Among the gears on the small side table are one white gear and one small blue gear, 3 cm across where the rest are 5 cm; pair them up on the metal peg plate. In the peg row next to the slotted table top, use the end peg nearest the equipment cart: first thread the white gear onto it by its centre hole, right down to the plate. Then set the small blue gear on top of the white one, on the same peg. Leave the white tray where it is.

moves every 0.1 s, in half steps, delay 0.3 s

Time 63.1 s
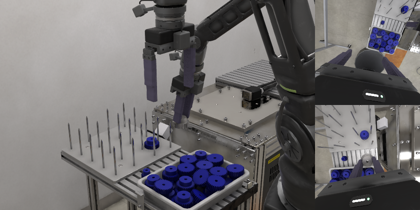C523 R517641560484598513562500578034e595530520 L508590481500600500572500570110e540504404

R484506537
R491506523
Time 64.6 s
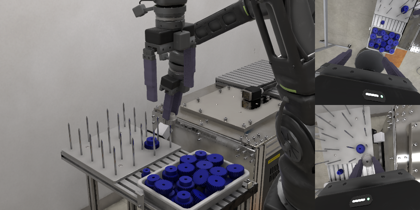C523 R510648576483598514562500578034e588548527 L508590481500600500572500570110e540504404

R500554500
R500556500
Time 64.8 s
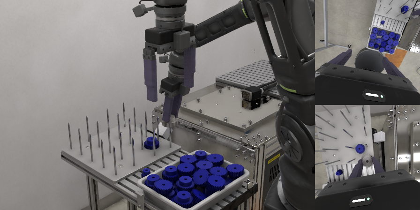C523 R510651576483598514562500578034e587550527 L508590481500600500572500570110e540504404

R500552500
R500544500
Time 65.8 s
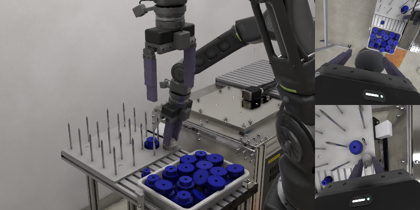C523 R510671576483598514562500578034e584561529 L508590481500600500572500570110e540504404

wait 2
R502498499500500500514
R502498499500500500511
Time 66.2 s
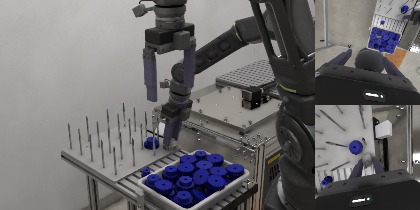C523 R510671576483598514562500578034e584561529 L508590481500600500572500570110e539505404

hold
hold
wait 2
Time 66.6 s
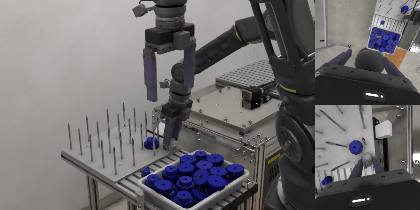C523 R510671576483598514562500578040e584561529 L508590481500600500572500570110e540504404

R503496497
R511492491
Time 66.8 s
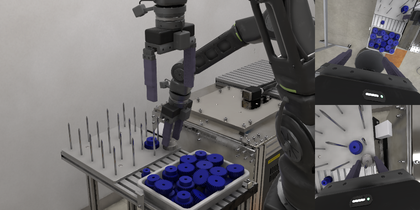C523 R510671576483598514562500578046e584561529 L508590481500600500572500570110e540504404

R522484482
R532474473
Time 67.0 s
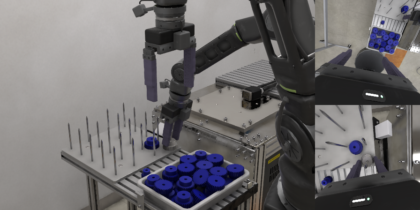C523 R510671576483598514562500578045e584561529 L508590481500600500572500570110e540504404

R531470462
R510472443
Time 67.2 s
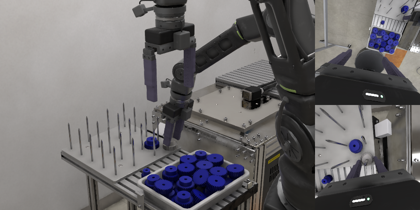C523 R512669574483598514562500578045e585557529 L508590481500600500572500570110e540504404

R483476426
R462484422
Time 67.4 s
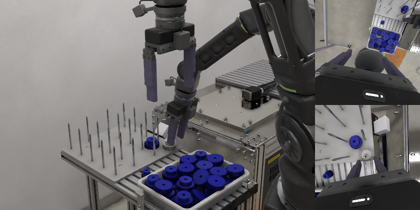C523 R516666570483597514562500578045e587550527 L509590481500600500572500570110e540504404

R449492423
R443496422
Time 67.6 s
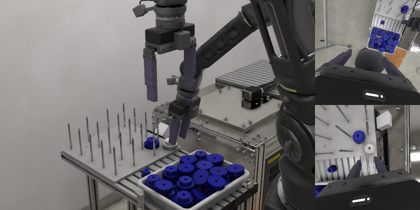C523 R515664564483597514562500578045e587547526 L509590481500600500572500570110e540504404

R443496425
R447498430
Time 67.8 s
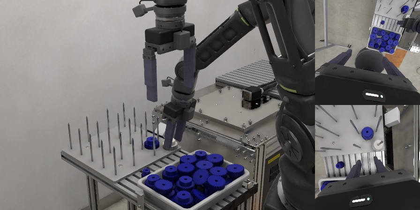C523 R508663554483598514562500578045e582545519 L508590481500600500572500570110e539504404

R452502439
R461504449
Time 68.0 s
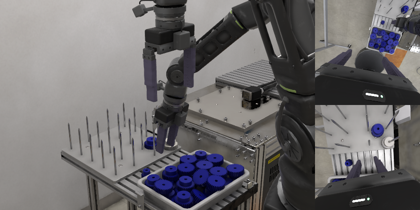C523 R502662545483598514562499578045e578546514 L508590481500600500572500570110e539504404

R468504461
R478502474
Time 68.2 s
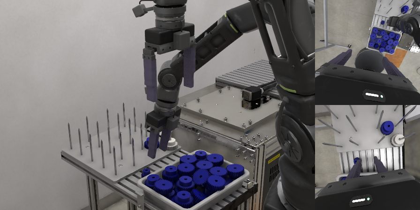C523 R496663539483598514563499578045e574548510 L508590481500600500572500570110e540504404

R489502483
hold
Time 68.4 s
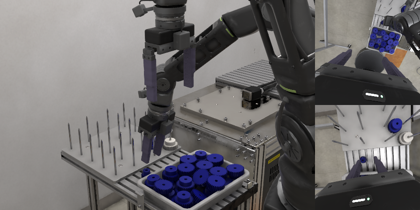C523 R493663535483598514563499578045e573549508 L508590481500600500572500570110e540504404

hold
R500498500
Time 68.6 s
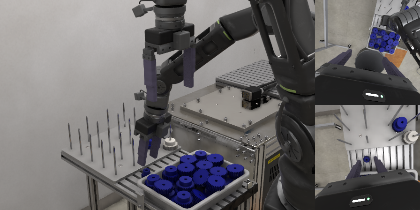C523 R491664532483598514563499578045e571551506 L508590481500600500572500570110e540504404

hold
hold
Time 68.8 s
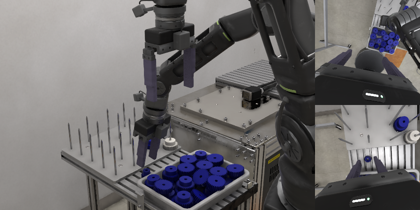C523 R491664532483598514562500578045e571551506 L508590481500600500572500570110e540504404

R501510502
R500522500
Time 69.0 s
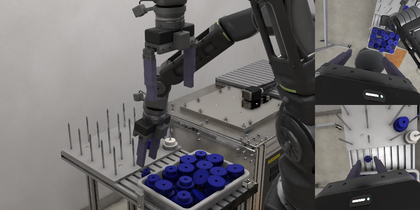C523 R490664532483598514562500578045e571551506 L508590481500600500572500570110e540504404

R500528500
R500528500
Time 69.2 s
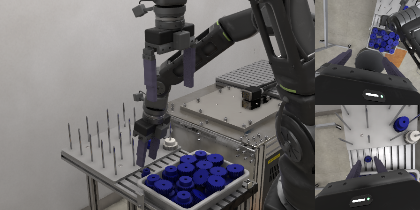C523 R490665532483598514562500578045e571552506 L508590481500600500572500570110e540504404

R503526500
R503522500
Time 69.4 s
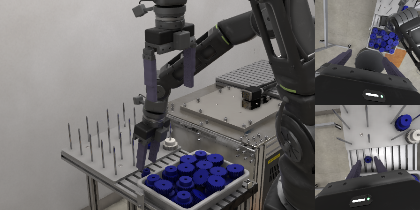C523 R490668532483598514562500578045e570554506 L508590481500600500572500570110e540504404

R501514502
R502508499
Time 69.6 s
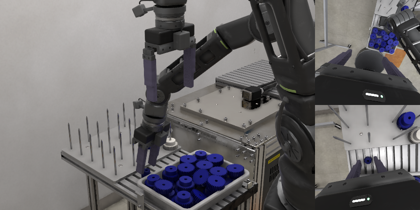C523 R490671532483598514562500578045e569557506 L508590481500600500572500570110e540504404

R502504499
hold
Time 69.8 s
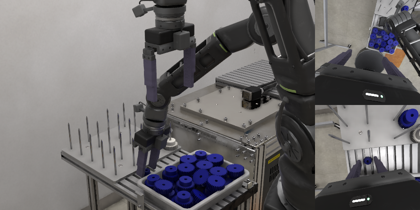C523 R490673532483598514562500578045e569558506 L508590481500600500572500570110e540504404

hold
R503498500500500500467
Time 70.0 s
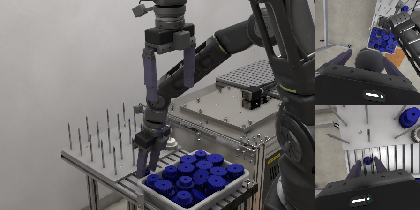C523 R490674532483598514562500578045e569558506 L508590481500600500572500570110e540504404

hold
hold
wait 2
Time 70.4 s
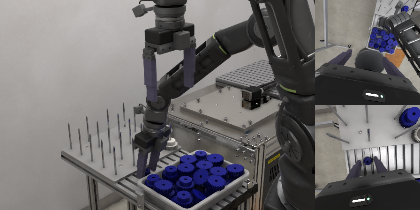C523 R490674532483598514562500578045e569558506 L508590481500600500572500570110e540504404

hold
hold
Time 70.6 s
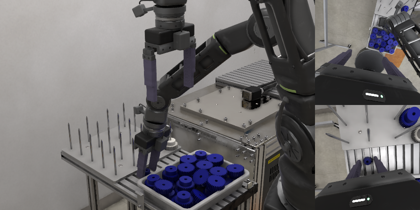C523 R490674532483598514562500578036e569558506 L508590481500600500572500570110e540504404

hold
hold
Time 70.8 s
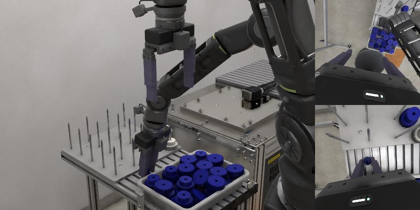C523 R490674532483598514562500578022e569558506 L508590481500600500572500570110e540504404

hold
R502484499
R503468500
R505450506
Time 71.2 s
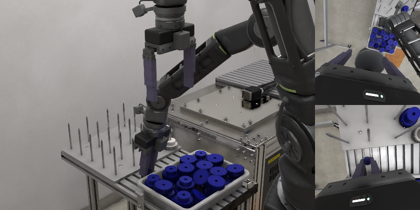C523 R490674532483598514562500578021e569558506 L508590481500600500572500570110e540504404

R508438516
R519432539
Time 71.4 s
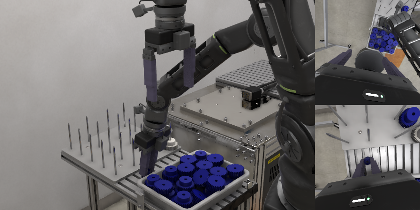C523 R490672532483598514562500578021e569556506 L508590481500600500572500570110e540504404

R528434560
R536442574
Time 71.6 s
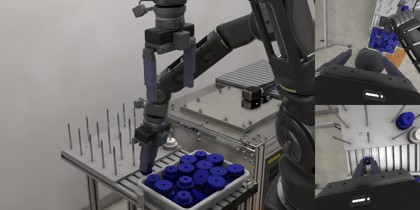C523 R491666533483598514562500578021e571551507 L508590481500600500572500570110e540504404

R539450582
R540454586
